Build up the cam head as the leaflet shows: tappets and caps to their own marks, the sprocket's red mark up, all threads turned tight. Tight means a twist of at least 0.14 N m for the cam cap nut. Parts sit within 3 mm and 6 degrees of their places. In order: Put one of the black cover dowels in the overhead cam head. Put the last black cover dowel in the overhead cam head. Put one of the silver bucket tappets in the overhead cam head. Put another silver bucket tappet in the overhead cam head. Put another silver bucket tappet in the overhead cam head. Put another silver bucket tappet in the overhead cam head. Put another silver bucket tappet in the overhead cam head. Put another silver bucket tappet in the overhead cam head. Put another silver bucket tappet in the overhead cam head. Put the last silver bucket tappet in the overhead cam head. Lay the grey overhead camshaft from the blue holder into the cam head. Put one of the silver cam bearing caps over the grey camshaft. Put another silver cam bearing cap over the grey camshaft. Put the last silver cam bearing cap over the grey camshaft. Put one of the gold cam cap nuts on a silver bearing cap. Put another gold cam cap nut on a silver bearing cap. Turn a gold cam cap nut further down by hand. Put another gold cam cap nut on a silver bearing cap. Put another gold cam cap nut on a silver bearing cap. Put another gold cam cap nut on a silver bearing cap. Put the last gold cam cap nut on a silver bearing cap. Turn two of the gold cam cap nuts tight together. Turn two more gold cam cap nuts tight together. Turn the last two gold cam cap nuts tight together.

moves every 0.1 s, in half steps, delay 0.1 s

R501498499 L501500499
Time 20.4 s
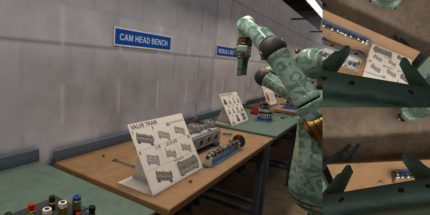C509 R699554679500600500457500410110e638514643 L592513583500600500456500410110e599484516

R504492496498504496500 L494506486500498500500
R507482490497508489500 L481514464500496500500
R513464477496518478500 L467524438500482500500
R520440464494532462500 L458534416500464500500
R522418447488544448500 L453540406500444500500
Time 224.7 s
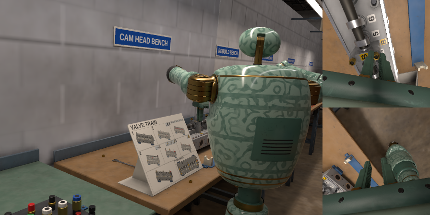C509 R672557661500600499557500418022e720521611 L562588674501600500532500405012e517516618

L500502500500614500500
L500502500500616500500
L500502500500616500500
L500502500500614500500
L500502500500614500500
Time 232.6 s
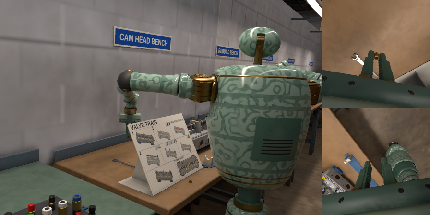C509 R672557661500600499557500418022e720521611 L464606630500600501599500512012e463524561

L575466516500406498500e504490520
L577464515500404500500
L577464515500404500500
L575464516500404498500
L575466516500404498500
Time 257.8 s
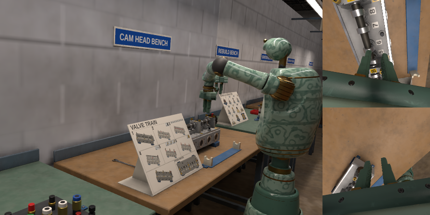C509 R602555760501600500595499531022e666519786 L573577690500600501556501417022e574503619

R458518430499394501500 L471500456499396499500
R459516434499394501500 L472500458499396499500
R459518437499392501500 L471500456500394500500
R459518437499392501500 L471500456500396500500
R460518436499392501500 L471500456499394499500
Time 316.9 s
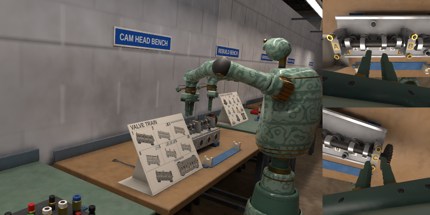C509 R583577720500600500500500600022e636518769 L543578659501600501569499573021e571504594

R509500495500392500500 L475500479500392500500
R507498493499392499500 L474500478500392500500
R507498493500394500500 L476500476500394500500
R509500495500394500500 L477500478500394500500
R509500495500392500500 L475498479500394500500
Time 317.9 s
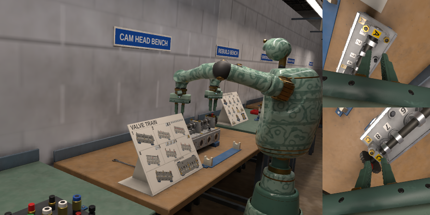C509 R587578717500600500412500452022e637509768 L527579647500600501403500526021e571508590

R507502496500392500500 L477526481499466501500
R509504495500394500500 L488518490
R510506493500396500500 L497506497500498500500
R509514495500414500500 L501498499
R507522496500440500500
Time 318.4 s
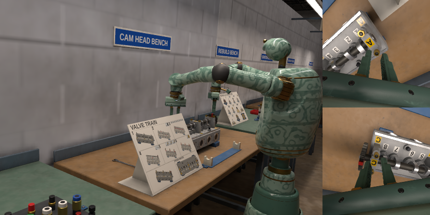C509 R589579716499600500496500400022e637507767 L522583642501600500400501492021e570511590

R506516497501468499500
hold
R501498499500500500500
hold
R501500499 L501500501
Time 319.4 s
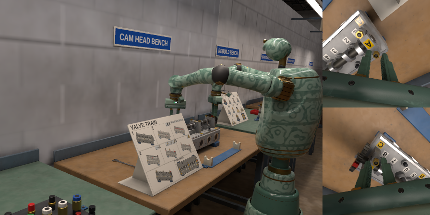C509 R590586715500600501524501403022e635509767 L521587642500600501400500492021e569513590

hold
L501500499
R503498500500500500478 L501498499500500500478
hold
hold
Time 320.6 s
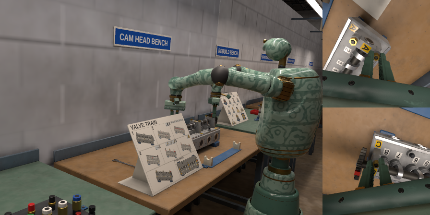C509 R590587715500600501477501403012e635511767 L521588642500600500405500531012e569514590

R501498499500612500500 L501498499501594501500
R501498499500614500500 L501498499500592500500
R501498499499614501500e503524506 L503498500500592500500
R501498499499614501500 L501498501500594500500
R501498499500612500500 L503498500500594500500
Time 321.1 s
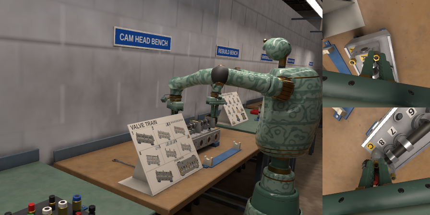C509 R590587715500600500403500476012e636517769 L521588642500600500466500594012e569513590

R501498499500612500500 L501498499501594501500
R501498499499612501500 L501498499500594500500
R501498499499614501500 L501498499500594500500
R501498499500614500500 L501498499500594500500
R501498499500612500500 L501498499500592500500
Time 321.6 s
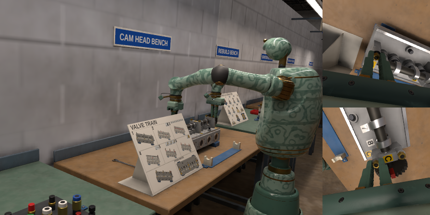C509 R590587715500600500433500574012e636522770 L521588642500600501553499585012e569513591

R500498500500614500500 L501498499500594500500
R500498500500614500500 L501498499500594500500
R500498500500614500500e501530501 L501498499500594500500
R500498500500614500500 L501498499500594500500
R500498500501614501500 L501498499500594500500
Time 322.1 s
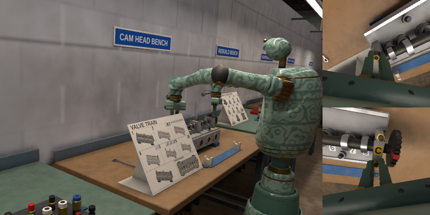C509 R590587715500600500535500594012e637530770 L521588642500600501599500511012e569513591

R500498500501612501500 L501498499500594500500
R500498500500612500500 L501498499500594500500
R500498500500612500500 L501498499500592500500
R500498500500614500500 L501498499500592500500
R500498500500614500500 L501498499499594501500
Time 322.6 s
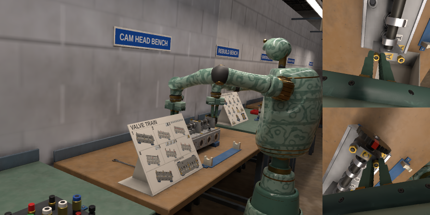C509 R590587715500600500599500512012e637537770 L521588642500600501570500429012e569513591

R500498500500614500500e503536492 L501498499499594501500
R500498500501614501500 L501498499500594500500
R500498500501612501500 L500498500500594500500
R500498500499604501500 L500498500500586500500
R500498500499564501500 L500498500500554500500
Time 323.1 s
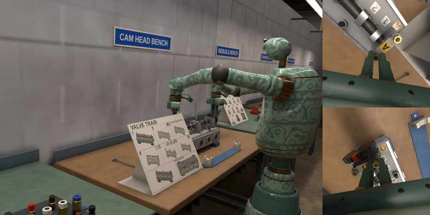C509 R590587715500600501557500418012e637546767 L521588642500600501488501401012e569513591

R500496500500522500510 L500498500500518500510
hold
hold
hold
hold
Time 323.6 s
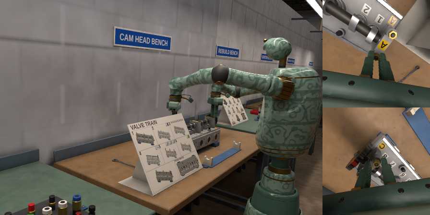C509 R590587715500600500540500408022e638548767 L521588642500600501473501404021e569513591

L501498499
R501500499500492500500 L501498499500492500500
R501500499500452500500 L503498500500452500500
R500500500500408500500 L503498500500410500500
R501500501500390500500 L501500499500392500500
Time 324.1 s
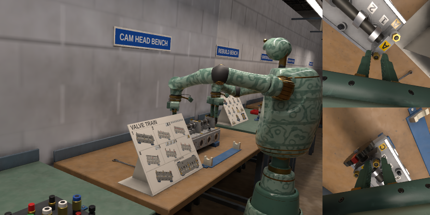C509 R590587715500600500563500422022e637547767 L521588642500600501499501400022e569513591

R503498500500388500500 L500500500500388500500e501496501
R501498499500388500500 L500498500500386500500
R501498499500386500500 L500498500500386500500
R501498499500386500500 L501498499500386500500
R501498499500386500500 L501500499500386500500
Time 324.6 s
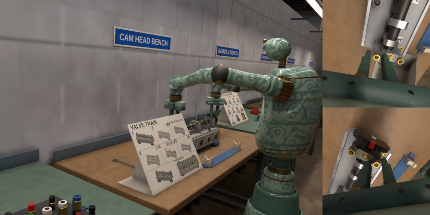C509 R590587715500600501598500519022e637538769 L521588642500600500588500452022e569513591

R500498500500388500500 L503500500501386501500
R501498501500388500500 L503498500501388501500
R501498501500388500500 L500498500500388500500
R503498500500388500500 L500498500500386500500
R501500499500386500500 L500498500500386500500
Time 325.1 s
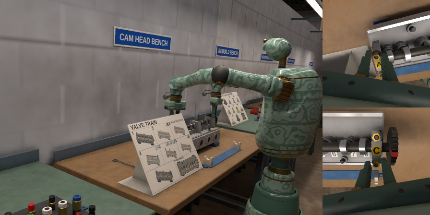C509 R590587715500600501528499596022e636530770 L521588642500600501583500556022e569513591

R501500499499386499500 L501500499500386500500e500496503
R501498499499386499500 L503500500500386500500
R501498501500388500500 L501498501500388500500
R501498501500388500500 L501498499500388500500
R501498499500388500500 L501498499500386500500
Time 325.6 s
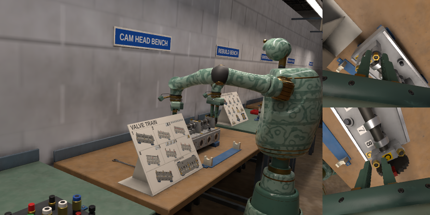C509 R590587715500600500428500569022e636523770 L521588642500600500489500599022e569513591

R500498497499388501500 L501498499500386500500
R500498500500386500500 L500500500500388500500
R501500501500386500500 L501500501500388500500
R501500499500386500500 L501500501500386500500
R501498499500386500500 L501498499501386501500
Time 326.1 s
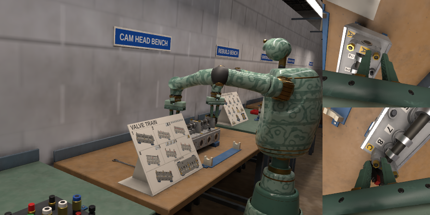C509 R590587715500600500405500468022e636517769 L521588642500600500407500536022e569514590

R500498500500396500500 L501498499501394501500
R501498499500436500500 L501500499500436500500
R500498500500478500478 L500500500500478500478
R501500501
hold
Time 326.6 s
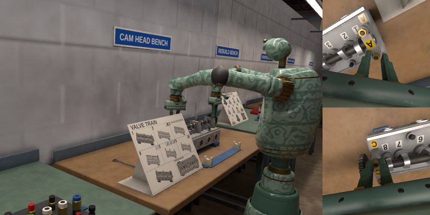C509 R590587715500600500441500419013e635513768 L521588642499600501403500475012e569515590

hold
L501498499
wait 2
R501500499500548500500 L501498499499548499500
R501500499500596500500 L501498499499598499500
R501500499500612500500e503526506 L501498499500612500500e500490503
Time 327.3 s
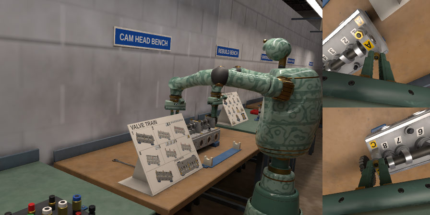C509 R590587715500600500422500437012e635514768 L521588642500600500400500501012e569515590

R501500499500614500500 L501498499500612500500
R501500499500614500500 L501498499499614501500
R501500499500612500500 L501498499500614500500
R501500499500614500500 L501498499500614500500
R501500499499614501500 L501498499501612501500
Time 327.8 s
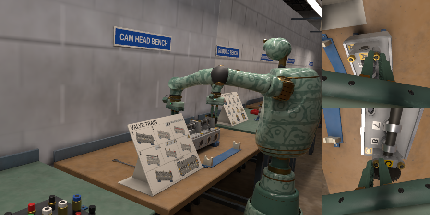C509 R590587715500600500408500539012e636520769 L521588642501600501454500589012e569514591

R501500499500612500500 L501498499501612501500
R501500499500614500500 L501498499499614501500
R501500499500614500500 L501498499499614501500
R500500500500612500500 L500498500500614500500
R500500500500612500500 L500498500500614500500
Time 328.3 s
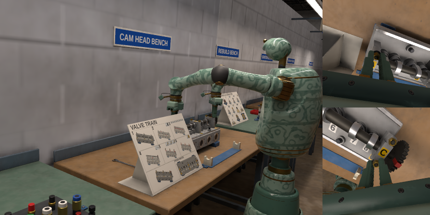C509 R590587715500600500493500600012e636526770 L521588642500600500558500582012e569513591

R500498500500612500500 L501498499500612500500
R500498500500614500500 L501498499500612500500
R500498500501614501500 L501498499500614500500
R500498500501614501500 L501498499500614500500
R500498500500612500500 L501498499500612500500
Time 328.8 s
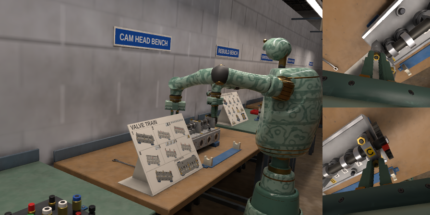C509 R590587715500600500585500553012e637533770 L521588642500600501599500486012e569513591

R500498500500612500500e503538494 L501498499500612500500
R500498500499614501500 L501496499500614500500
R500498500499614501500 L501496499500614500500
R500498500500614500500 L501496499499614501500
R500498500500614500500 L501496499499614501500
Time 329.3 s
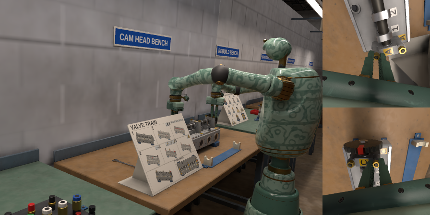C509 R590587715500600500586500449012e638543769 L521588642500600501534501406012e569513591

R500498500500606500500 L501496499500606500500
R500498500501564501500 L501496499500564500500
R500498500501522501510 L501496499500522500510
hold
hold
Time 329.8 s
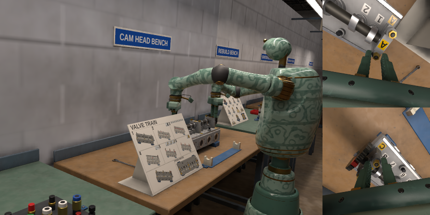C509 R590587715500600500540500408022e638548767 L521588642500600501473501404022e569513591

hold
R501500499500490500500 L501500501500492500500
R501500499500450500500 L501500501500452500500
R501498499500408500500 L500498500500408500500
R500498500500390500500 L501498499500388500500
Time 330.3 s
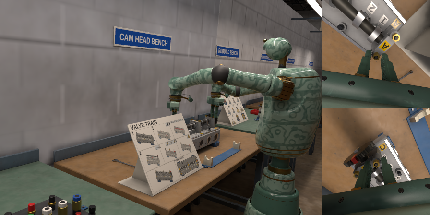C509 R590587715500600501563500422022e637547767 L521588642500600501498501400022e569513591

R501498501500388500500 L501500499500386500500e501494501
R503498500500388500500 L501500499500388500500
R501500499500388500500 L501498501500388500500
R501500499500386500500 L500498500500386500500
R500498500500386500500 L500498500500386500500
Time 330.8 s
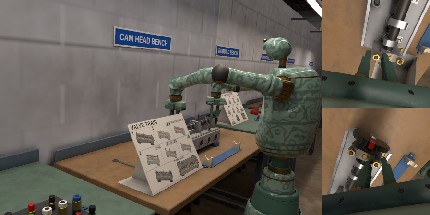C509 R590588715500600500598500519022e637538770 L521588642500600500588500452022e569512591

R500498500500388500500 L501498499501388501500
R503498500500388500500 L503500500501388501500
R503498500500388500500 L501500499500388500500
R501498499500386500500 L500498500500386500500
R500498500500386500500 L500498500500386500500
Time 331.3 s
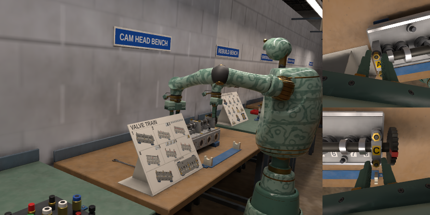C509 R590587715500600500528500596022e637530770 L521588642500600500583500556022e569513591

R500498500500388500500 L501500499500386500500
R501498499500388500500 L503500500500388500500
R501500499500388500500 L503498500501388501500e500494500
R503500500500388500500 L500498500501386501500
R501498501500388500500 L500498500500386500500
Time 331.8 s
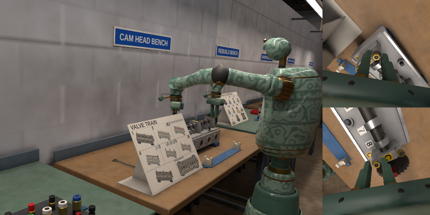C509 R590587715500600500428500570022e636522770 L521588642500600501489499599022e569513591

R500498500500386500500 L501498499500386500500
R501498499500386500500e500490500 L501500499501388499500
R501498499500386500500 L501500499501386499500
R500500500500386500500 L501498501500386500500
R500498500500386500500 L501498501500386500500
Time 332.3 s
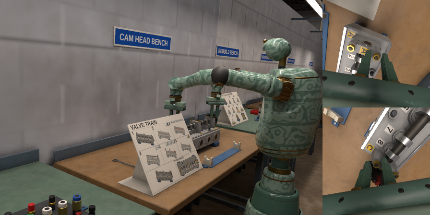C509 R590587715500600500405500468022e636518769 L521588642500600501406500535022e569514590

R501498499500396500500 L503500500500396500500
R501500499500436500500 L501500499500436500500
R503500500501478499478 L501498499500478500478
hold
R500498500
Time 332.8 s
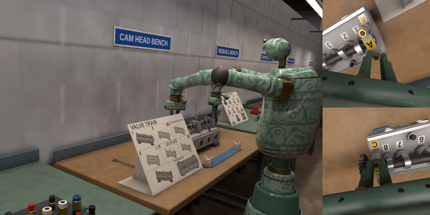C509 R590587715500600500441500419013e635514768 L521588642500600500403500475012e569515590

hold
R500498500500508500500 L500498500500508500500
R500498500500548500500 L500498500500548500500
R500498500500592500500 L500498500500592500500
R500498500500610500500 L500498500500610500500e503490503
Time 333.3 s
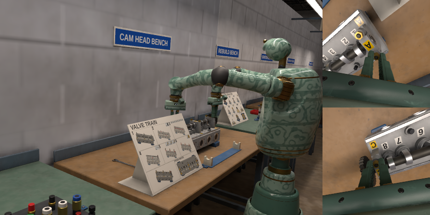C509 R590587715500600500423501437012e635515768 L521588642500600501400500501012e569515590

R500498500500614500500 L501498501500614500500
R500498500499614501500 L503498500499614501500
R500498500500614500500 L503498500499614501500
R500498500500614500500 L503498500500614500500
R501498501501612501500 L503498500500612500500
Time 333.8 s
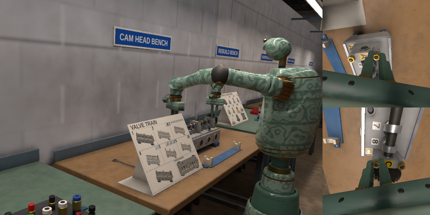C509 R590588715501600500408501539012e636520769 L521588642500600500454499589012e569513591

R501498501501614501500 L503498500500614500500
R503498500500614500500 L501498499500612500500
R503498500500614500500 L501498499500614500500
R501498499500614500500 L501498499500614500500
R501498499500612500500 L501498499499614501500
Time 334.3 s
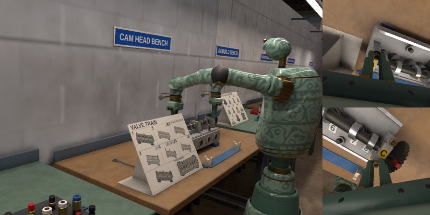C509 R590588715500600500493500600012e636526770 L521588642500600501558499581012e569513591

R501498499500612500500 L501498499499612501500
R501498499500612500500 L501498499500612500500
R501496499500614500500 L501498499500614500500
R501496499500614500500 L501498499500614500500
R501496499500612500500 L501498499500612500500
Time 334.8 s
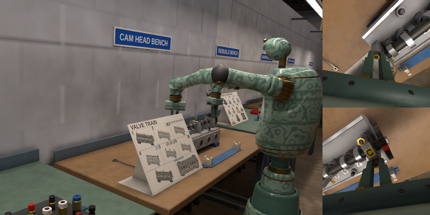C509 R590588715500600500585500553012e637533770 L521588642500600501599500486012e569513591

R501496499500612500500e502536496 L501498499500614500500
R500496497500614500500 L501498499499614501500
R500496497499614501500 L501498499499612501500
R499496499500612503500 L501498499500614500500
R499496499500612500500 L500498500500614500500
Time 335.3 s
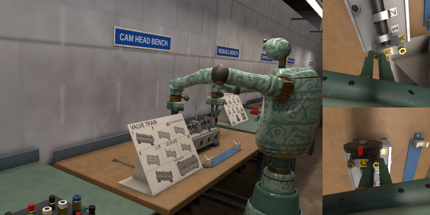C509 R590588715500600500586500449012e637542769 L521588642500600500534500406012e569513591

R499496499499606501500 L500498500500606500500
R499496499499564501500 L500496500500564500500
R499496499499522501500 L500496500500522500500
hold
R499496499501498501500
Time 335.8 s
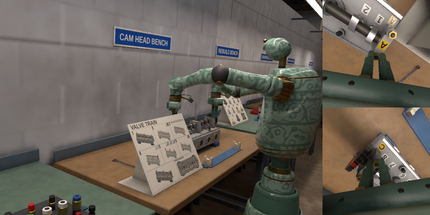C509 R590588715501600500540500408012e638548767 L521588642500600501473501404012e569513591

hold
hold
R500500500500500500500
hold
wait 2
R500500500500498500510 L500496500500500500510
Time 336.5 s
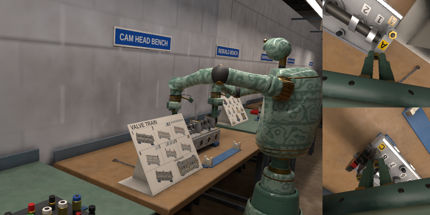C509 R590588715501600500539500408012e638548767 L521588642500600501473501404012e569513591

hold
R501500499
hold
R501498499500496500500 L501500499500496500500
R500498500500466500500 L501500499500460500500
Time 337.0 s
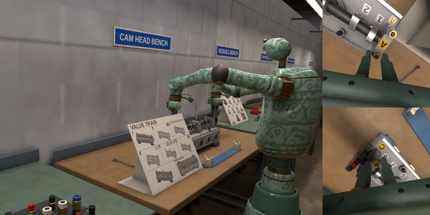C509 R590588715501600500540500408022e638548767 L521588642500600501473501404022e569513591

R500498500499430501500 L501500499500414500500
R500496500499414501500 L501500499500392500500
R501498499500410500500 L503498500500388500500
R501498499501408501500 L500498500500386500500
R500498500501410501500 L500500500500388500500
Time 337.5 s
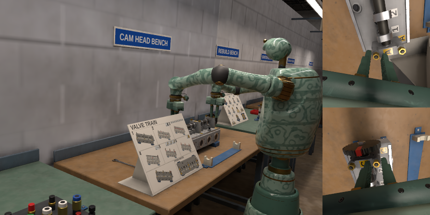C509 R590588715500600500590500456022e637543769 L521588642500600501556500417022e569513591

R500498500500410500500 L501500499500388500500
R503498500500410500500 L501498499501386501500
R503498500500410500500 L501498501501386501500
R500498500500410500500 L501498501500386500500
R500500500500410500500 L501500499500388500500
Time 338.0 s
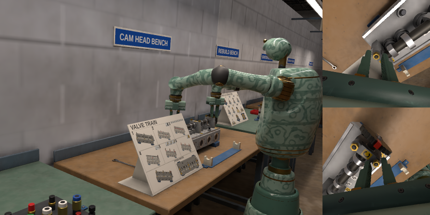C509 R590587715500600500591500541022e637536770 L521588642500600501599500512022e569514590

R500500500500410500500 L501500499500388500500
R501498499500410500500 L501498499500386500500e500496503
R501498499500410500500 L501498501500386500500
R503498500500410500500 L501498501500386500500
R500498500500410500500 L501500499500386500500
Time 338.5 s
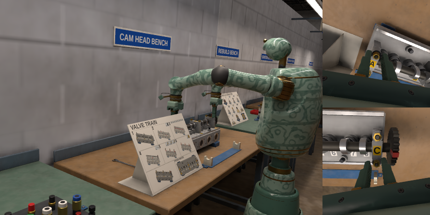C509 R590587715500600500528500596022e636529770 L521588642500600500536500593022e569514590

R500498500500410500500 L501498499500388500500
R501498499500408500500 L500498500500386500500
R503500500500410500500 L500498500500386500500
R500500500499410501500 L501500499500388500500
R500498500499410501500 L501500499500386500500
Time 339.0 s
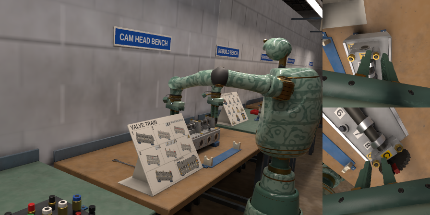C509 R590588715500600500444500583022e636523770 L521588642500600500434500575022e569515590

R503498500500410500500 L500498500500386500500
R501498499500410500500 L501498499500388500500
R501500499500414500500 L503500500500392500500e500498500
R500498500500442500500 L501500501501426501500
R500498500500478500478 L500498500500472500478
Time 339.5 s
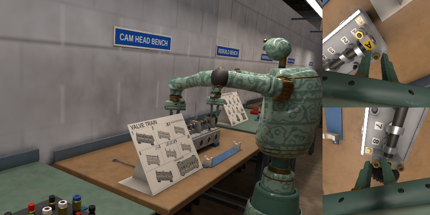C509 R590588715500600500401500515022e636519769 L521588642500600501402500481022e569516589

L501498499500494500500
R501500499500500500500
hold
R501500499500502500500 L501500499500504500500
R500500500500528500500 L501500499500538500500
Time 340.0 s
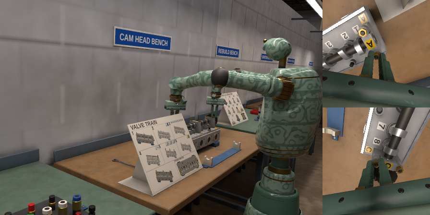C509 R590587715500600500401500511012e636518769 L521588642500600501403500475012e569516589

R500500500500562500500 L501500499500580500500
R500500500500580500500 L500500500500600500500
R500500500500582500500 L500500500500604500500
R501500499500582500500 L501498499499606501500
R501500499500582500500 L501498499499606501500
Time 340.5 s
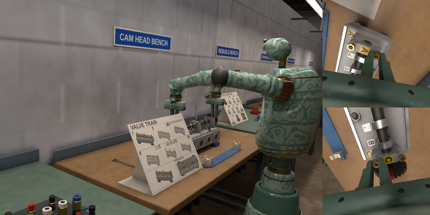C509 R590587715500600500426500567012e636521770 L521588642500600501415500553012e569516589

R501500499500582500500 L501498499500606500500
R501500499500582500500 L500498500500606500500
R501500499500582500500e503526503 L500498500500606500500
R501500499500582500500 L500498500499606501500
R501500499500580500500 L501498499499606501500
